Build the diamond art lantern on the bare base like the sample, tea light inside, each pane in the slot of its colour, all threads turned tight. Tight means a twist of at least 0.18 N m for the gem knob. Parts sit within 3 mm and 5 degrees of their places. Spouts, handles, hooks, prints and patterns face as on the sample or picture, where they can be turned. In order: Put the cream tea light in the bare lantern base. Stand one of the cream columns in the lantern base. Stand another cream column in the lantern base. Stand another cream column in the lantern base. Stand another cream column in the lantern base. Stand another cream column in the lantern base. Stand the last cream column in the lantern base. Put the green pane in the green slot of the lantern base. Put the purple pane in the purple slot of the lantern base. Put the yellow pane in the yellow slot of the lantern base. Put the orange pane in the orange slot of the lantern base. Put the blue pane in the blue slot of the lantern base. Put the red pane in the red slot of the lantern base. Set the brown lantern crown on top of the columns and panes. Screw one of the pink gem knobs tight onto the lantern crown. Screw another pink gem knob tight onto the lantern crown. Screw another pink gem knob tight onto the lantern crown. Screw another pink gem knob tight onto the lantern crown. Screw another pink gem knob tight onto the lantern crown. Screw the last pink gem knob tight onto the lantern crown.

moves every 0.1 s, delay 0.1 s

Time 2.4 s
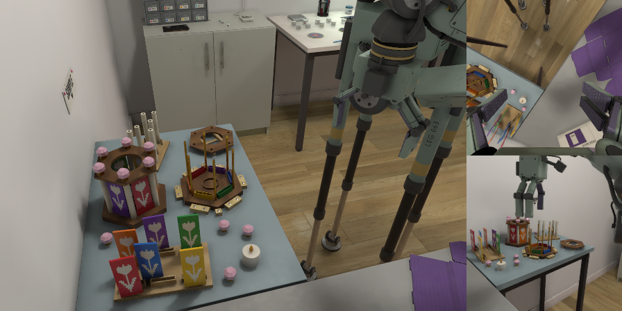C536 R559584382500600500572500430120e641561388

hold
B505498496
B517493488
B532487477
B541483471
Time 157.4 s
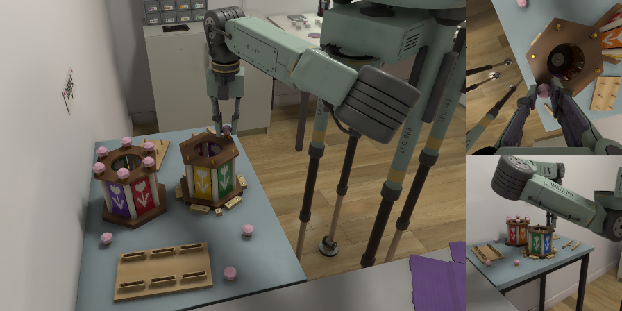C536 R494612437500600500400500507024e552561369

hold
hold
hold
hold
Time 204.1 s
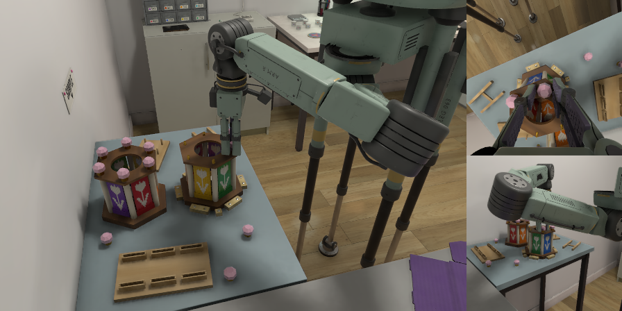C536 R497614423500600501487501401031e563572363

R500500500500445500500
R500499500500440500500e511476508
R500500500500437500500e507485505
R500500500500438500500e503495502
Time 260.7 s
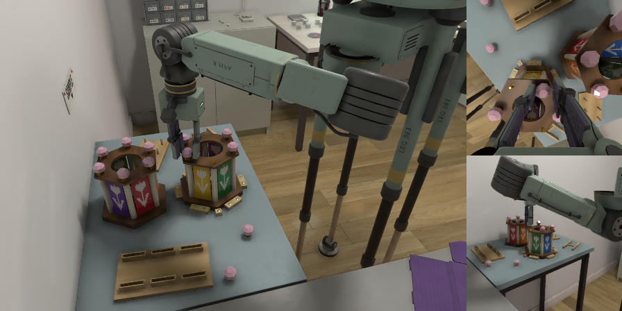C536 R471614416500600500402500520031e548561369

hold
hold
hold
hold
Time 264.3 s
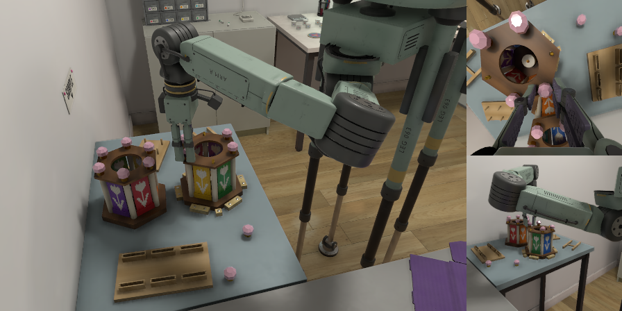C536 R471614417500600500491500400031e545570367

R500500499500448500500
R500499499500440500500
R500500500501438500500e504489503
R500500500501438500500e503495501
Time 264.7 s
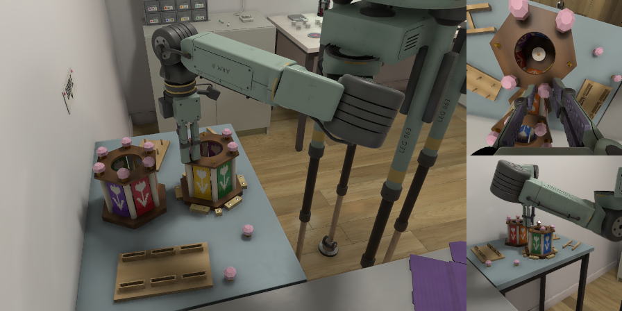C536 R471614416500600500555500417031e547562369

R500500500500437500500e500502499
R500500500500437500500e499503499
R500500500500438500500e500502499
R500500499500437500500e501499500
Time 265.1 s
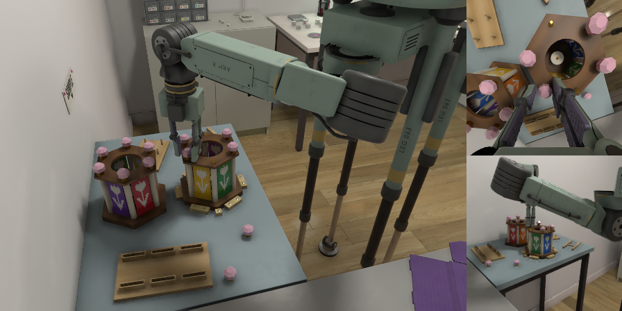C536 R471614416500600500599500490031e548562369

R500500500500437500500e501498501
R500500500500437500500e500502499
R500500500501437500500e501498501
R500500500501437500500e501500500
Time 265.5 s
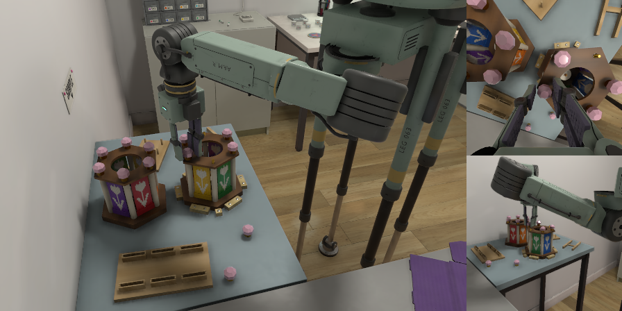C536 R471614416500600500570500571031e548562369

R500500500500437500500e501497501
R500500500500438500500e499502499
R501500500500438500500e499501500
R501500500501438500500e501502499
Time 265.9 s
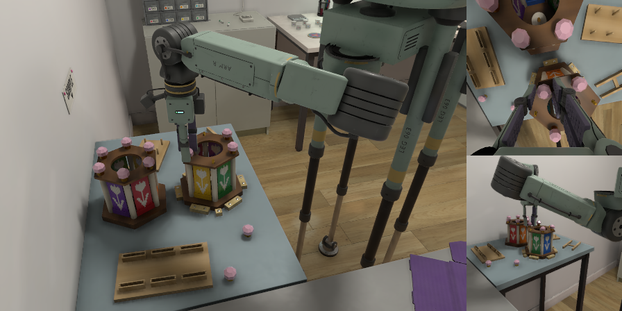C536 R471614416499600500489500599031e548561369

R500500500500437500500e501497501
R500500500500437499500e500499500
R500500500500439499500e499501500
R500500500501453500500e499506498
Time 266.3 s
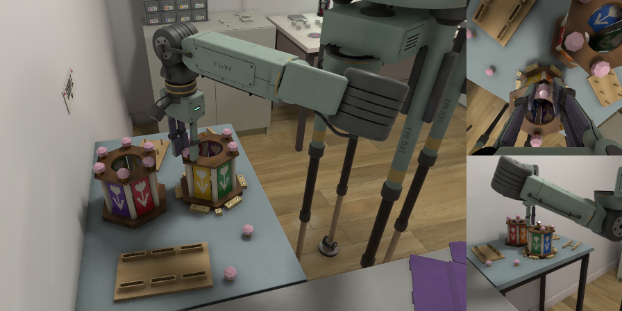C536 R471614416500600500416500554031e548561369

R500500500500469500469
R500500500500484500500
hold
hold
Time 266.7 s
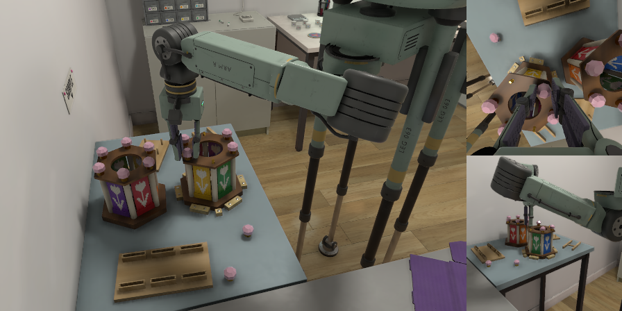C536 R471614416500600500400500507025e548561369

hold
hold
hold
hold
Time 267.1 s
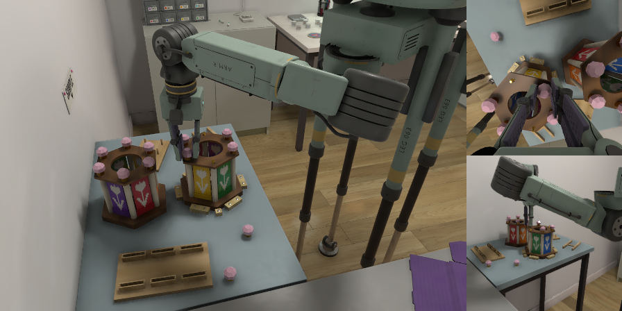C536 R471614416500600500400500506024e548561369

R499500501500513500500
R499500501500529500500
R499500501500545500500e492520495
R499500501500556500500
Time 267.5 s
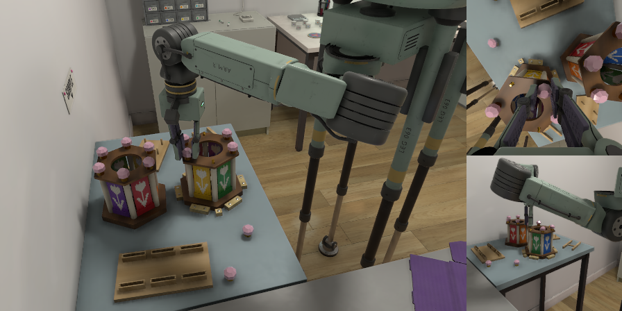C536 R471614416500600500403500524023e548563369

R499501501500562500500
R499501501500564501500e497508498
R499501501500564501500e499504499
R499500501500563500500e500497501
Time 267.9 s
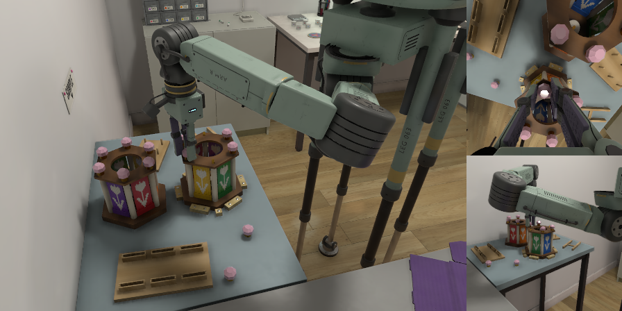C536 R471614416500600500452500588023e545571367

R499500501500563500500e499502500
R499500501500564500500e501498500
R499500501500565500500e499500500
R499500501500565501500e500497501
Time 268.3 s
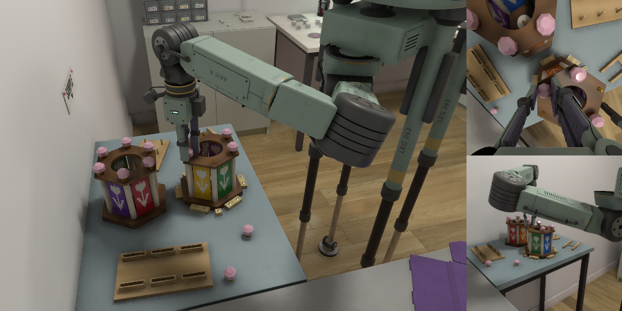C536 R471614416500600500537500593023e545570367

R499500501500565501500
R499500501500563500500e499500500
R499500501500563500500e499501500
R499500501500563501500e502496501
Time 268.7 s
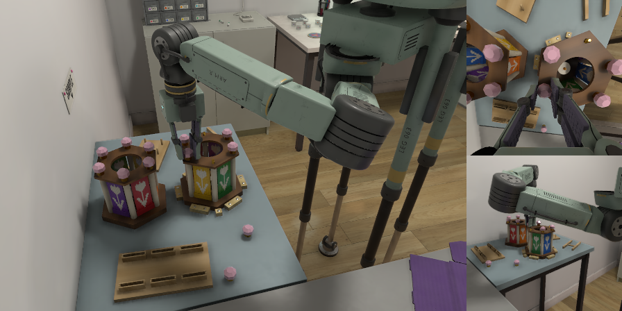C536 R471614416500600500596500529023e545571367

R499500501500563500500e499501500
R499500501500564500500e500496501
R499500501500564500500e498502500
R499500501500564500500e500497501
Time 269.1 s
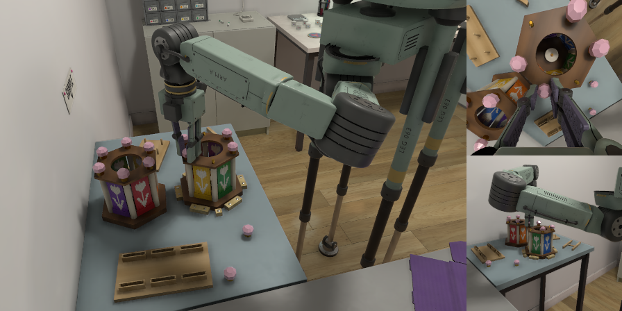C536 R471614416500600500583500444023e545570367

R499500501500563500500e499501500
R499500501500561500500
R499500501500545500500
R499500501500526500500
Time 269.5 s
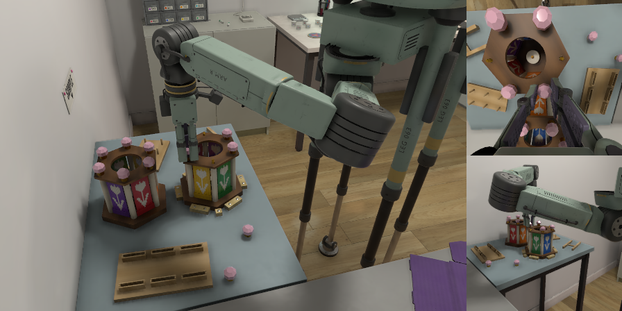C536 R471614416500600500510500401023e544572367

R499500501500513500500
hold
hold
R499500501500503500510
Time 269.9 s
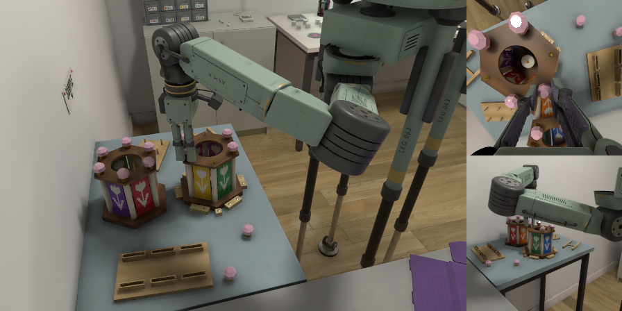C536 R471614416500600500488500401023e543574366

hold
hold
hold
R500499500
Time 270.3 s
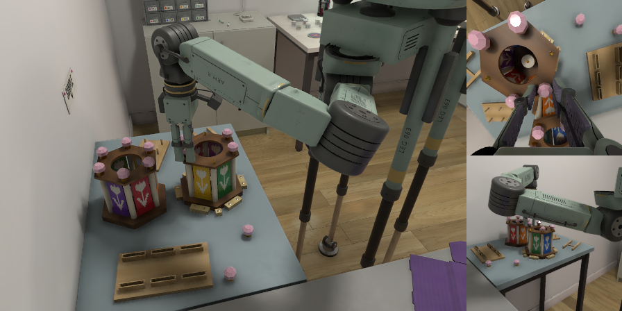C536 R471614417500600500486500401034e543574367

R500493500
R501485499500499500500
R503475498500495500500
R506472495500489501500
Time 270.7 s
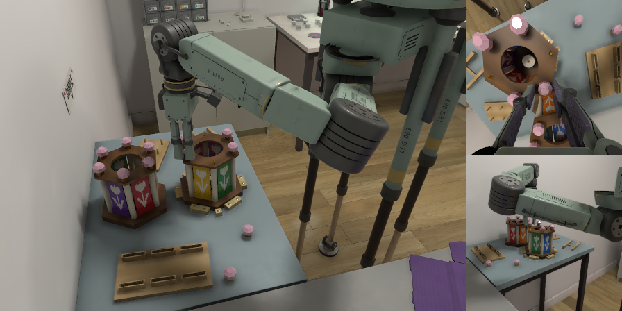C536 R471611417500600500486500401034e543573367

R514483487500479500500
R522499479501468500504
R527511474501457500500e545494493
R528517475500451500500e546492496
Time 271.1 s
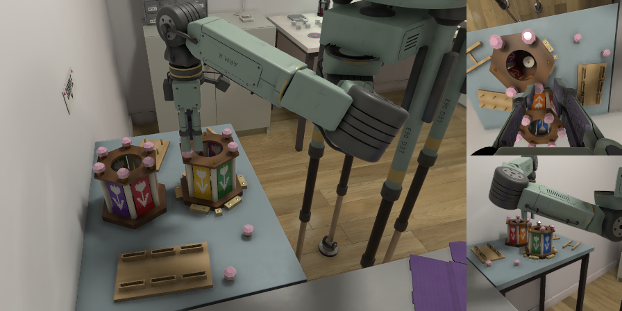C536 R477605412500600500515500401034e551568366

R526519477500448499500e543492499
R524520478500448500500e540494501
R522520479500448500500e538493503
R522521480500448500500e536491505
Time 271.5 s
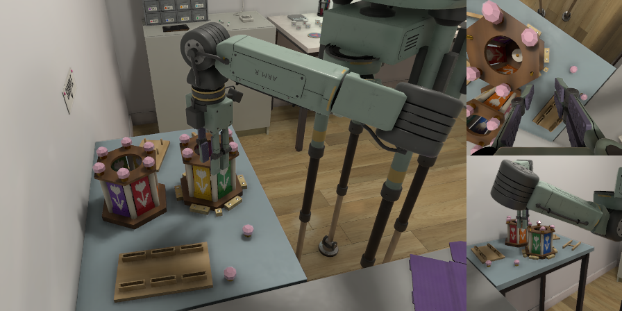C536 R487612402500600500576500435038e569565365

R522522480501448500500
R522524480501448500500e531504503
R522526480501449499500e528514500
R521529481500452499500e526512501
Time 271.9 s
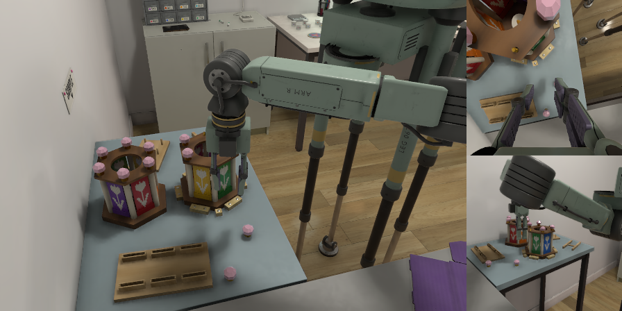C536 R497621394499600500600501505038e584564367

R517529485500460500500
R513528489500469500500
R507524494500481500500
R502519497500490500500
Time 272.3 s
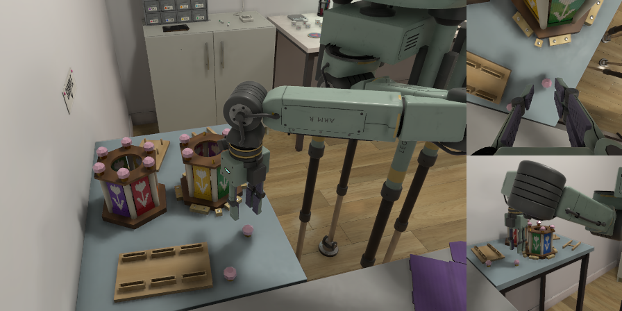C536 R504633387499600501580500560038e593568368

R501510499
R500503500
hold
hold
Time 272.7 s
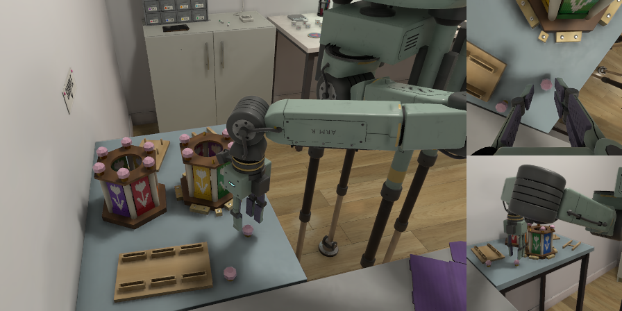C536 R505639386499600501574500567038e593569368

hold
R502507501499500499500
R504514502
R503519502
R502518500
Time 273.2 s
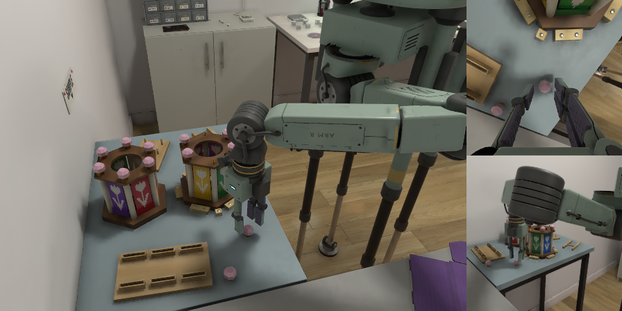C536 R506642387500600500574500567038e593570367

R500513500
R500508500500500500462
hold
hold
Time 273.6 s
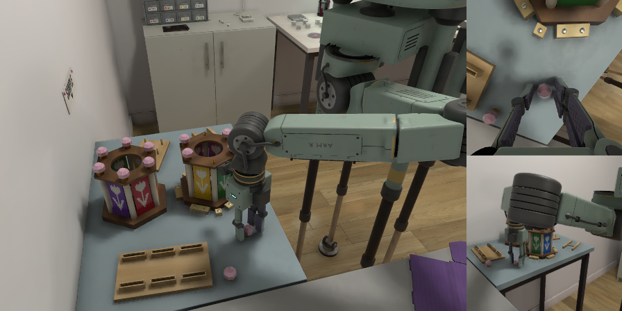C536 R506647387500600500574500567036e593572367

hold
hold
hold
hold
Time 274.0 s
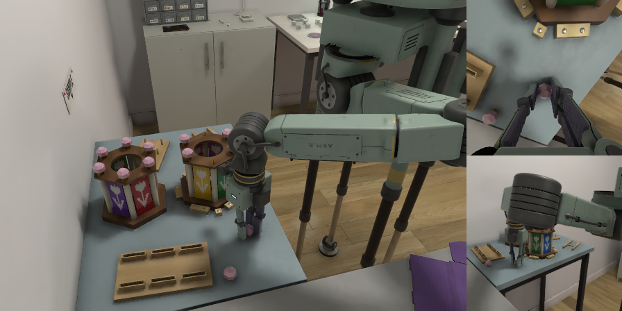C536 R506647387500600500574500567024e593572367

hold
hold
hold
R500492500
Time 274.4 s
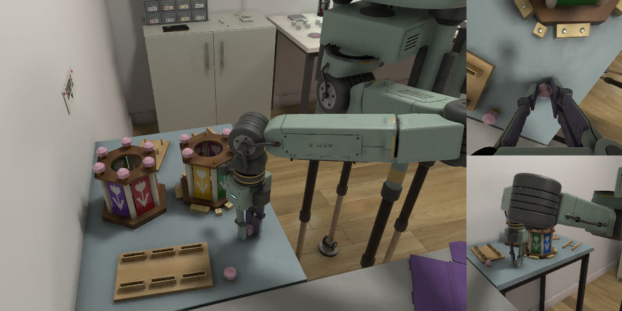C536 R506647387500600500574500567023e593572367

R500481500
R500465500
R499453502500497500500
R495448511500485500500e495479506
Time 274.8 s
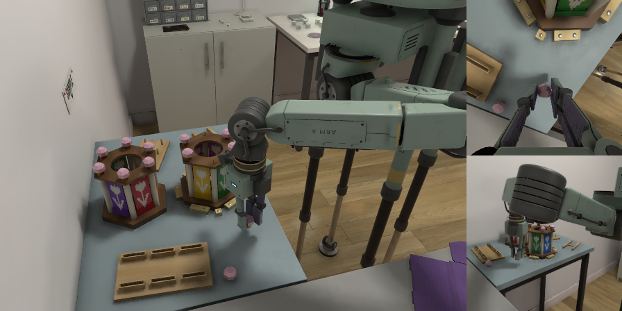C536 R506637387500600500574500567023e594569368

R490448522500471500500e485479504
R484454533500459500500e476479502
R482460539500452500500e468483500
R481465542500448500500e463487499
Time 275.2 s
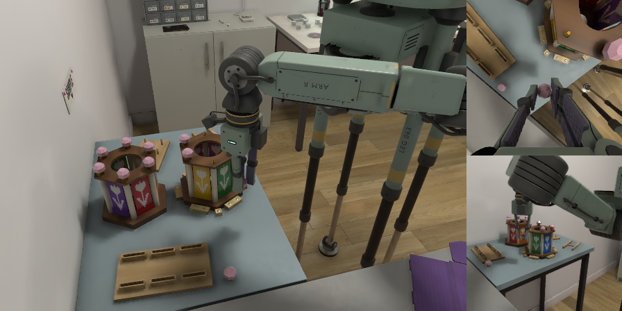C536 R501617397500600499539501592023e589560370

R481468542501447500500e461490499
R482472540501447500500e462490501
R482473540501446500500e458494501
R482475540500448500500e457494503
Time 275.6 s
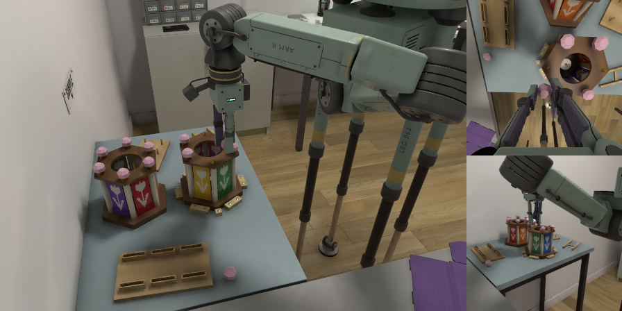C536 R494604414500600499464501593023e574555370

R481475541500448500500e456490508
R480475544500449501500e452492510
R480478544500454501500e448499511
R482485540501463500500e452502511
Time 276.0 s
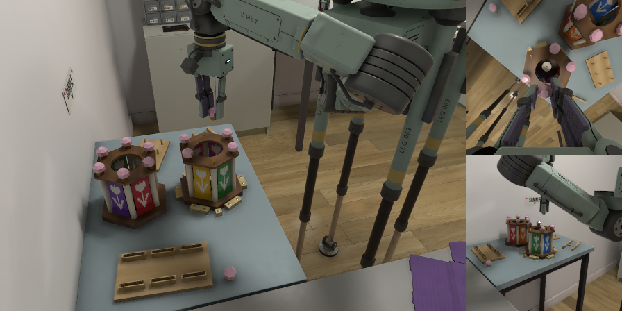C536 R486593431500600499412500547023e555551373

R485492533501472500500e461502511
R489502523500481500500e472505507
R493512514500487501500e482509502
R496525507500492501500e491512497
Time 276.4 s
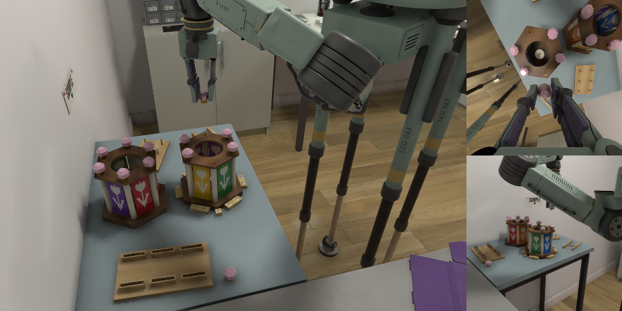C536 R480592443501600499401501513023e538552377

R499538502501497500500
R500540500
R501531499
R501517500
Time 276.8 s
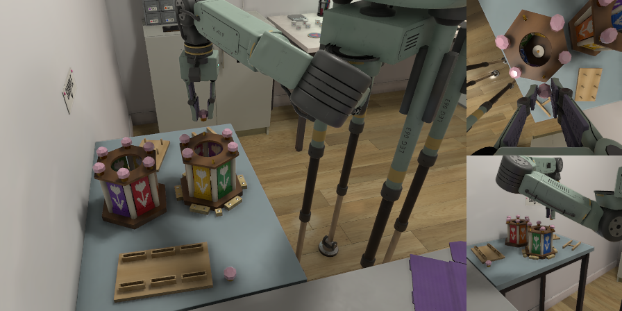C536 R479606444501600500400501508023e535558375

R500507500
hold
hold
hold
hold
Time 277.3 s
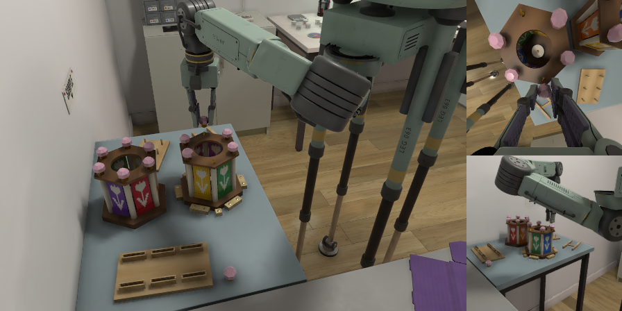C536 R479609444500600500400500508023e535559374

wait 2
R500502498
R500503496
R500504495
R500504495
R500504496
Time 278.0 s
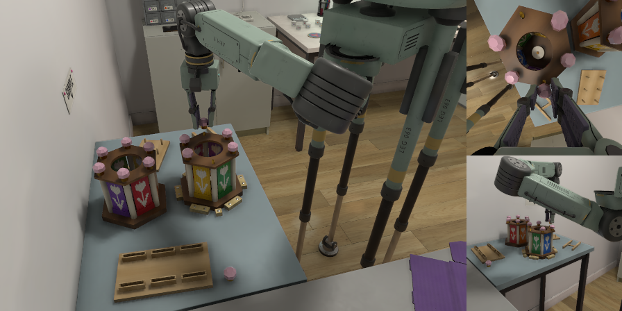C536 R479610443500600500400500508023e536560374

R500505498
R500505500
R500506500
R500506500
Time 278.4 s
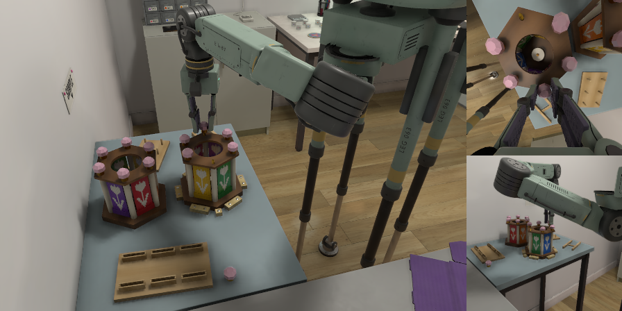C536 R479612442500600500400500508023e537561373

R501504500
hold
hold
R500500500500500500500
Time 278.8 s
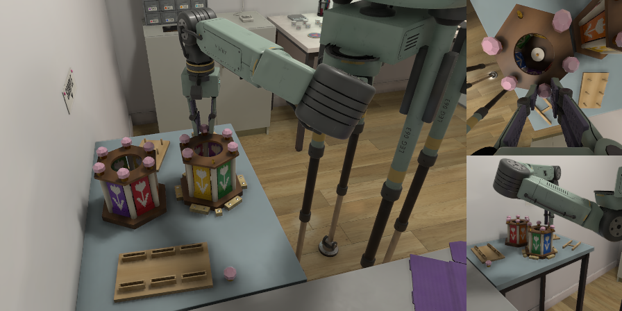C536 R479613442500600500400500508023e537562373

hold
hold
hold
hold
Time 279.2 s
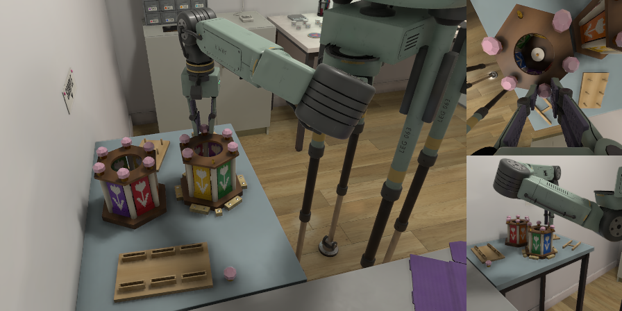C536 R479613442500600500400500508023e537562373

hold
hold
hold
R500500500500503500500
R500500500500515500500
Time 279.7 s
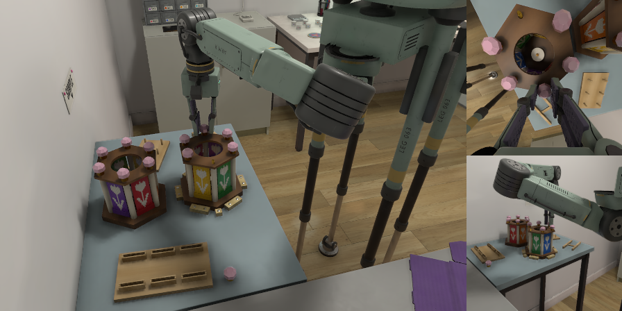C536 R479613442500600500400500508023e537562373

R500500500500531500500e492517497
R500500500500547500500
R500500500500557500500e491518498
R500500500500562500500e494511499
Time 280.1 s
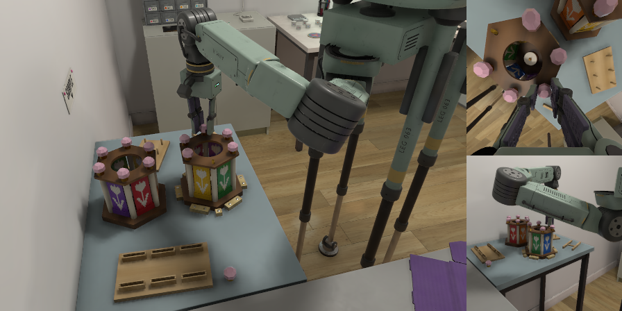C536 R479614442500600500417500555023e534567372

R500500500500562500500e499501500
R500500500500563500500e499502500
R500500500500562500500e501499500
R500500500500563500500e500500500
